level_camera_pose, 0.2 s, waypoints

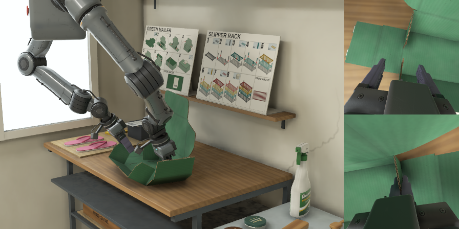R -5 652 1864, 30 94 13, 39 0 -92, 6. L -187 616 2074, 50 84 21, 40 0 -92, 75. Base. Camera 695, 0 23 97, 100 0 0
R499663716530594513539500408006 L453654769550584521540500408075 B500500500

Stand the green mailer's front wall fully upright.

R499665716529595512539500408000 L451663769552582523540500408075
